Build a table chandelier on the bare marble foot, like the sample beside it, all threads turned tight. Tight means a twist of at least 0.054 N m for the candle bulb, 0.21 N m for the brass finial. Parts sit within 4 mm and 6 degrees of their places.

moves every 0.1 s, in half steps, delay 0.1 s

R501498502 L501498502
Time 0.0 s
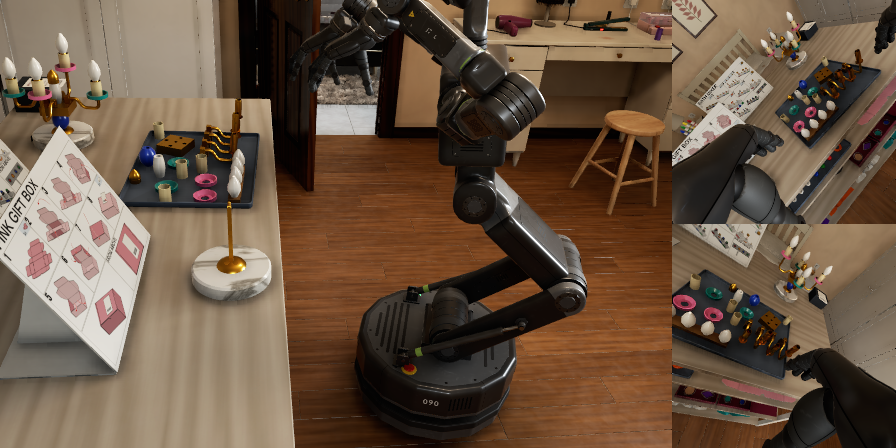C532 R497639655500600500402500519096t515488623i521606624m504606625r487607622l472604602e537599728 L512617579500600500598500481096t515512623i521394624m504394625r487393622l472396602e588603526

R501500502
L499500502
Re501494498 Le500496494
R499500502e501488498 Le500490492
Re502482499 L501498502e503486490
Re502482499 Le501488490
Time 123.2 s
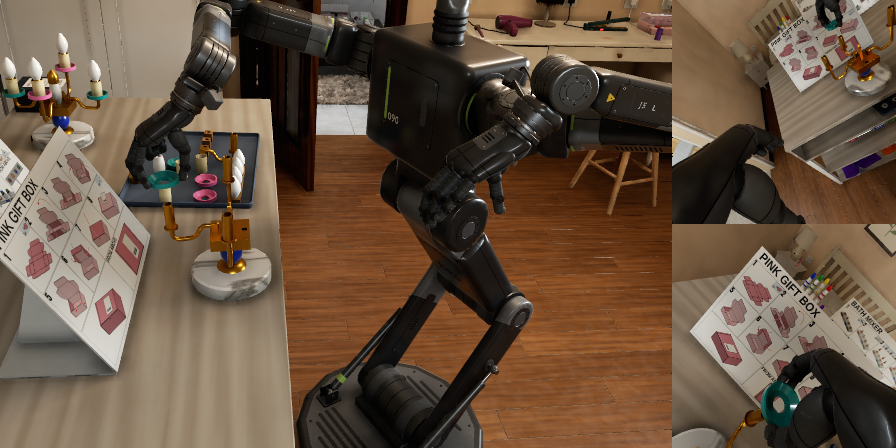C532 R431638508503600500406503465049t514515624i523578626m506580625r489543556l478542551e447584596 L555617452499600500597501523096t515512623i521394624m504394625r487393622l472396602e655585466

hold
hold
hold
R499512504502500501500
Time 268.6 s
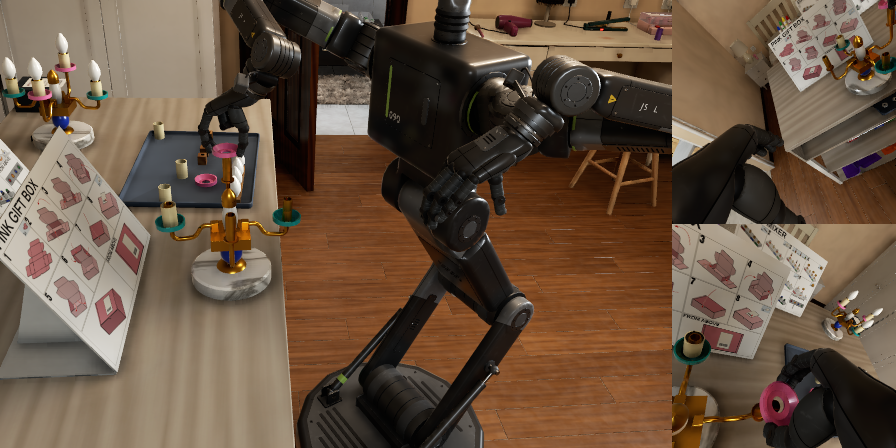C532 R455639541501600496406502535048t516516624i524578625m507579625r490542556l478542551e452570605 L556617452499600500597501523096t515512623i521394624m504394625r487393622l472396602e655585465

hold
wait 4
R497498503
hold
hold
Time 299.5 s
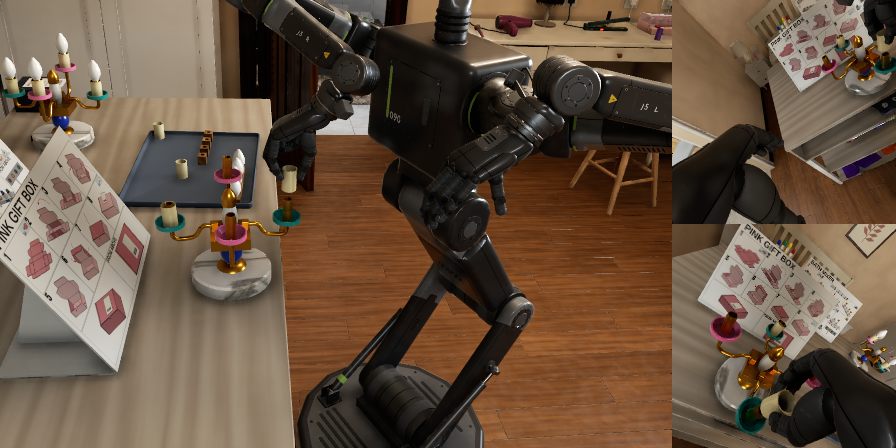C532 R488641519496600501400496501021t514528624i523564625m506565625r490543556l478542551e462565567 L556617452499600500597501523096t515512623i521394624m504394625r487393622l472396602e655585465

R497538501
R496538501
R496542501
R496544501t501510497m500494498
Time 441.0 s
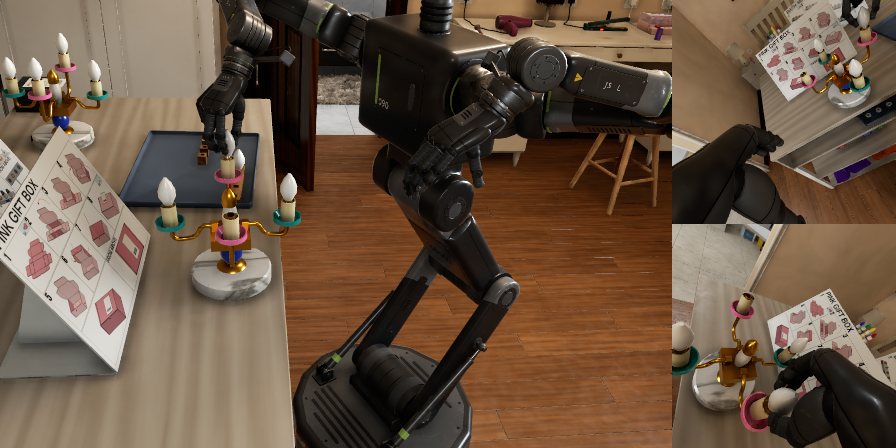C532 R455637543501600497438498422025t516527624i524567625m506567625r490542556l478542551e448575639 L551617473499600500597501522096t515512623i521394624m504394625r487393622l472396602e651586486

R498498499501610496500e505454396
R498498499501612496500
R497498501501612496500e519462386
R497500501501612496500
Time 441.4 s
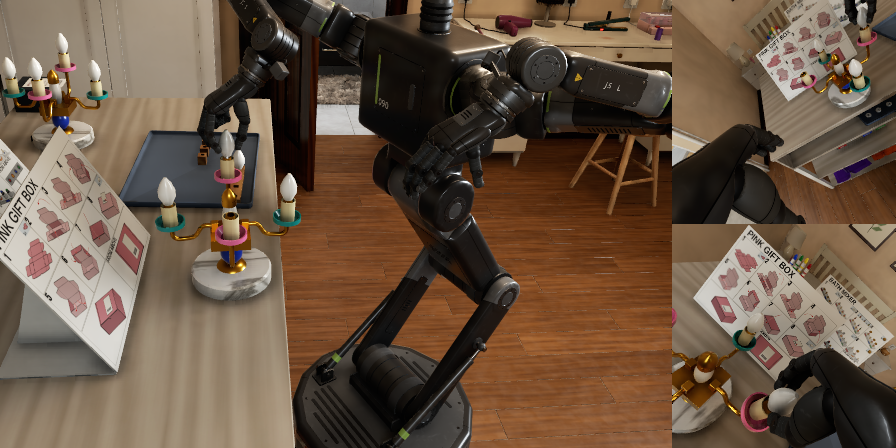C532 R455637542501600496401501485025t516527624i524567625m506567625r490542556l478542551e449567618 L551617473499600500597501522096t515512623i521394624m504394625r487393622l472396602e651586486

R497500503501612496500e523484398
R499500504501612496500e527482412
R499500504501612496500e542466419
R497498501501612496500e540472429
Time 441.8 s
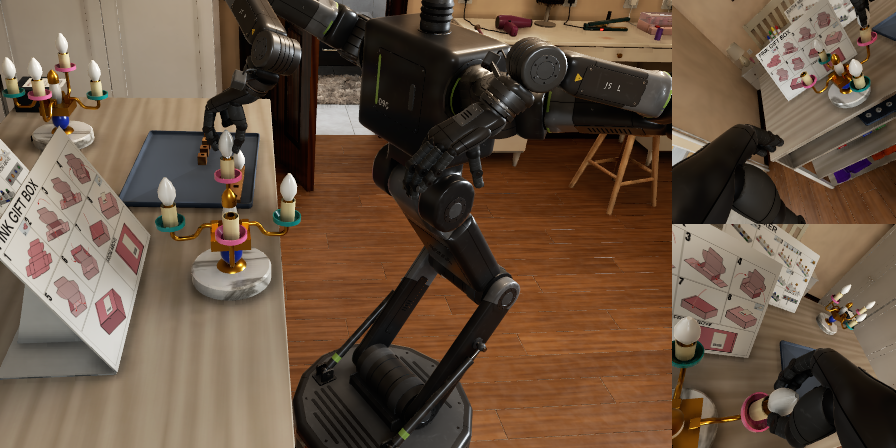C532 R455637542501600496419503558025t516527624i524567625m506567625r490542556l478542551e455563600 L551617473500600500597501522096t515512623i521394624m504394625r487393622l472396602e650586486

R497498501501594496500
R499498504501554498500
R499500504501520498500
R499498504
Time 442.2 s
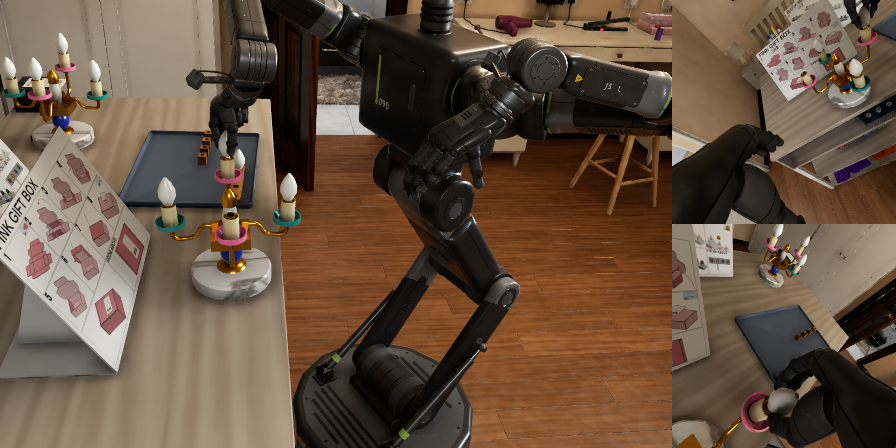C532 R455637542501600497451503587025t516526624i524566625m506567625r490542556l478542551e458562594 L551617473499600500597501522096t515512623i521394624m504394625r487393622l472396602e650586485

hold
Rt501511497i499494499m500496499r500501500
R499498502500496500500t500505499i499498500m500499500
R499498504500494500500t500499500i500501500m500501500r500499500
R499498504498486499500i500501500m500501500r500499500
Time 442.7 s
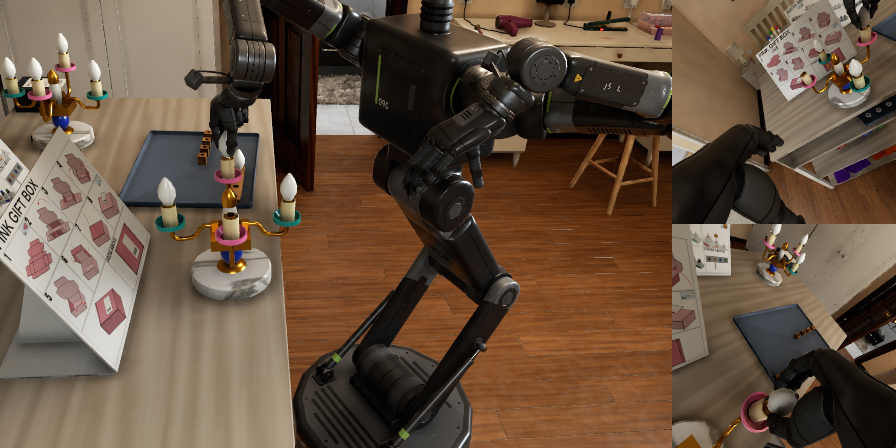C532 R455637542501600497450503587026t516526624i524567625m506567625r490543556l478542551e458562594 L551617473499600500597501522096t515512623i521394624m504394625r487393622l472396602e650586486

R497498501497474501500t500499500i500502500m500502500e503490509
R497500501499444502500t500498500i500503500m500503500
R499500502499410504500t499497500i500503500m500503500
R499500502499388504500e487486565
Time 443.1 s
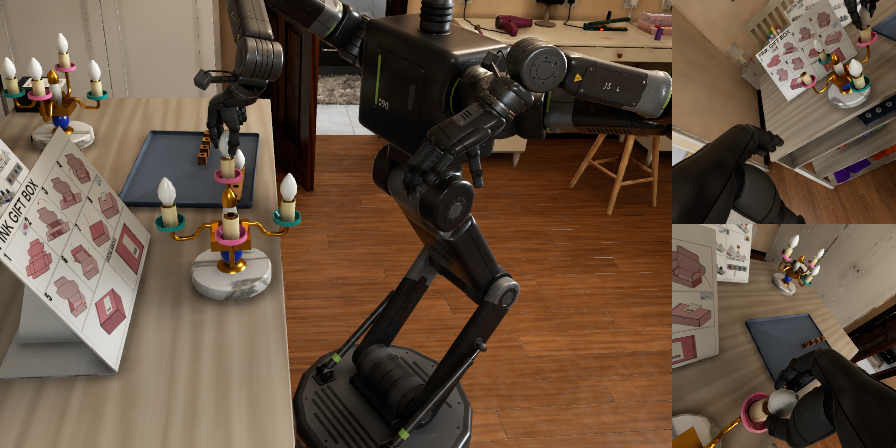C532 R455637542501600497429503570032t516523625i524569625m506570625r490542556l478542551e457560599 L551617473499600500597501522096t515512623i521394624m504394625r487393622l472396602e650586486

R499498504499382504500r500499502l500499501
R497498503499382504500i500501500m500501500r500499506l501497503e480502592
R497500501499382504500m500501500l500499504
R497500501499382504500i499501500l501499503e477528613
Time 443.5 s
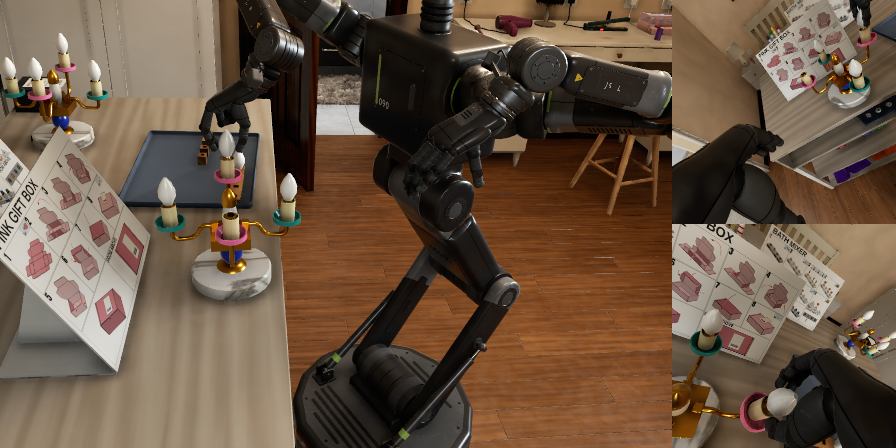C532 R455637543501600497400501497035t516521625i524571625m506571625r490541560l478540553e453561617 L551617473499600500597501522096t515512623i521394624m504394625r487393622l472396602e650586486

R499500502499384504500r500500502l500501504
R497498501499390504500r500500502l501499504
R497500501499396504500r500500502l501499504e495538591
R496500501497404501500r500500502e503526568
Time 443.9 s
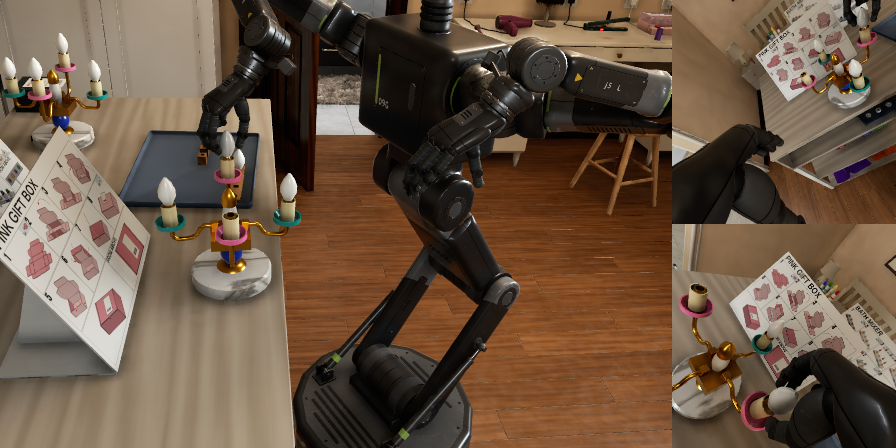C532 R455637543500600497431498427036t516521625i523572625m506572625r490541563l478540558e450568637 L551617473499600500597501522096t515512623i521394624m504394625r487393622l472396602e651586486

R496500501497414501500r500500502l500500501
R494498498497422501500
R496500499499422502500e483558520
R496498499499420502500e473584510
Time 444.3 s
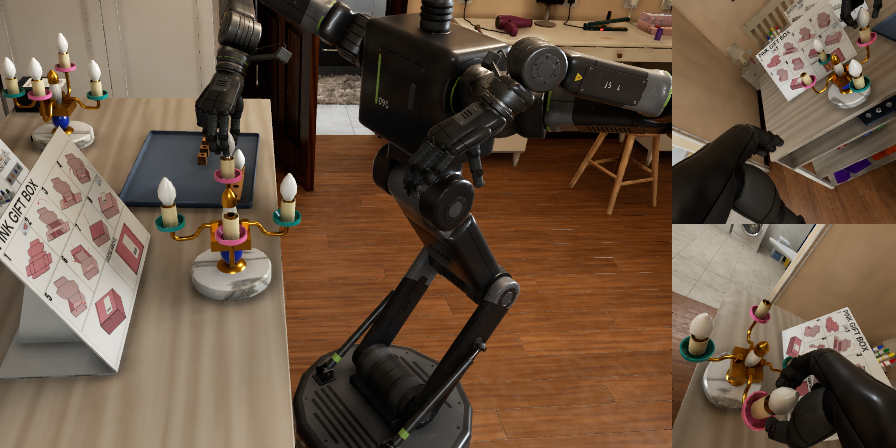C532 R455637543500600497483497401036t516521625i523572625m506572625r490541565l478539559e449575645 L552617473499600500597501523096t515512623i521394624m504394625r487393622l472396602e651586486

R496500501499420502500e470596494
R496500501499412502500e470598475
R497502501499398504500
R498502499499386504500
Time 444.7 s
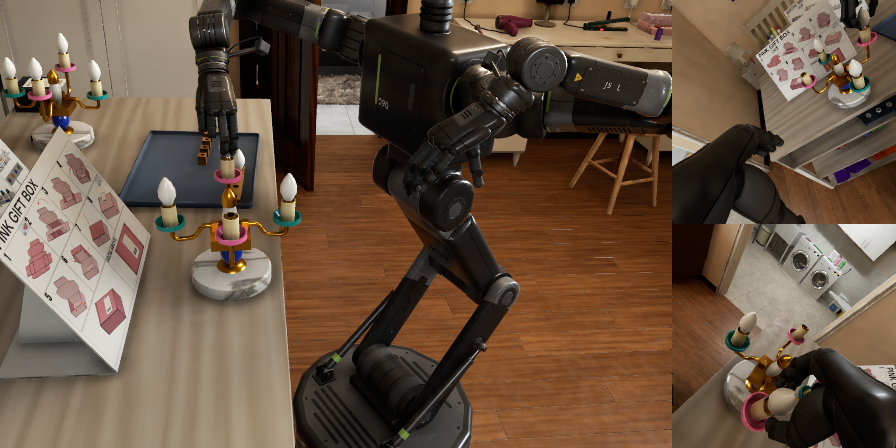C532 R455637543501600497540497408036t516521625i523572625m506572625r490541565l478539559e443593641 L551617473499600500597501522096t515512623i521394624m504394625r487393622l472396602e651586486

R498500499497382503500
R501498498499380504500
R500498500499380504500e494506391
R500500500499400504500e503490408
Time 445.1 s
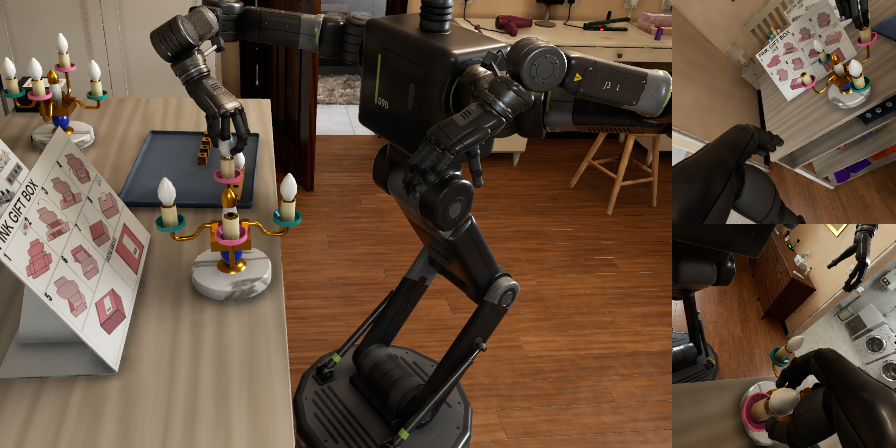C532 R455637543501600496594498465036t516521625i523572625m506572625r490541565l478539559e441599622 L551617473499600500597501522096t515512623i521394624m504394625r487393622l472396602e651586486

R497500501499444502500
R497498501501480503500
hold
hold
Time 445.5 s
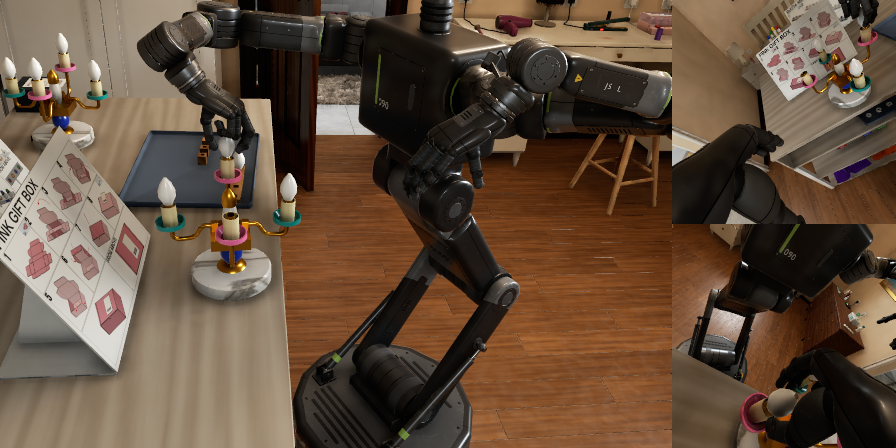C532 R455637542501600497600499500036t516521625i523572625m506572625r490541565l478539559e441597615 L551617473499600500597501523096t515512623i521394624m504394625r487393622l472396602e651586486

Rt499503500i500498500m500498500
Rt499506500i500495500m500495500
Rt500506500
Rt500505500i500495500m500495500
